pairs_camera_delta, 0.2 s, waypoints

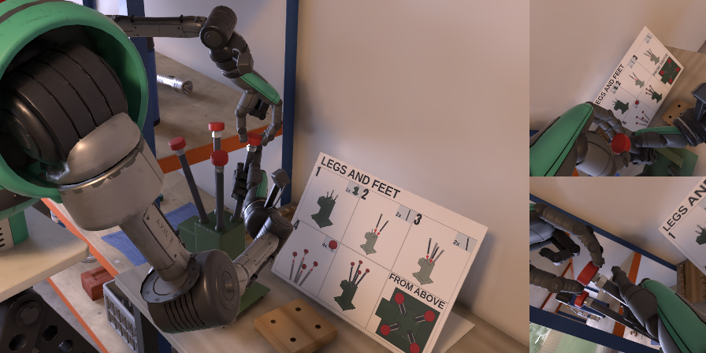R -85 -22 1241, -81 -44 39, 53 -27 80, 0, tips 64 98 77, 23 44 56, 5 45 53, -13 44 53, -28 41 61. L -22 -76 1185, -22 87 43, -91 -2 -42, 24, tips 15 -29 124, 24 -67 125, 5 -67 125, -10 -40 60, -21 -39 54. Base. Camera 897, 1 -88 -48

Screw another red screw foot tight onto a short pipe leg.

R: position x=-1 y=+1 z=+0 rotation rx=-0.9 ry=+0.5 rz=-0.8 thumb thumb_x=+0 thumb_y=-2 thumb_z=+3 index index_x=+0 index_y=+2 index_z=+0 middle middle_x=+0 middle_y=+2 middle_z=-1 ring ring_x=+0 ring_y=+2 ring_z=-1 little little_x=+0 little_y=+0 little_z=-1 | L: position x=-1 y=+0 z=+0 rotation rx=-11.3 ry=+45.3 rz=+22.5 grip=-14 thumb thumb_x=+0 thumb_y=-6 thumb_z=-1 index index_x=-1 index_y=+4 index_z=-1 middle middle_x=+1 middle_y=+3 middle_z=-1 ring ring_x=+0 ring_y=-1 ring_z=-2 little little_x=+0 little_y=-1 little_z=-2 | base forward=+0 left=-1 turn_left=+0.0
